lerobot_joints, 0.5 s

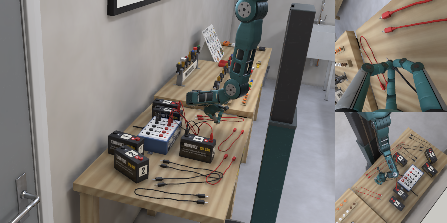R joints 25 -3 72 -68 -100 -55, 195 -256 59, -29 -49 -82, 66 52 -54, 5, tips 0 -5 150, 11 7 151, -13 7 151. Torso joints 843. Base. Camera -56 1632 888, 25 -89 -39, -95 -30 6
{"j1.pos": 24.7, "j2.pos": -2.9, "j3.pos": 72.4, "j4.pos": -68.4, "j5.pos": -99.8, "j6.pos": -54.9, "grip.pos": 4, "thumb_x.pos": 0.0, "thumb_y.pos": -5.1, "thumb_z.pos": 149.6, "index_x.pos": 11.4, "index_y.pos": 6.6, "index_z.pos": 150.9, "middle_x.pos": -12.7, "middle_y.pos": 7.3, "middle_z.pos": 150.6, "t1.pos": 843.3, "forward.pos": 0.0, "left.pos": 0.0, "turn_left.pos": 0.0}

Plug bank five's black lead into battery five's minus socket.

{"j1.pos": 10.3, "j2.pos": -17.2, "j3.pos": 108.3, "j4.pos": -67.4, "j5.pos": -106.5, "j6.pos": -47.3, "grip.pos": 0, "thumb_x.pos": 0.0, "thumb_y.pos": -4.3, "thumb_z.pos": 148.4, "index_x.pos": -5.7, "index_y.pos": 2.5, "index_z.pos": 140.8, "middle_x.pos": 5.3, "middle_y.pos": 2.3, "middle_z.pos": 140.7, "t1.pos": 843.3, "forward.pos": 0.0, "left.pos": 0.0, "turn_left.pos": 0.0}
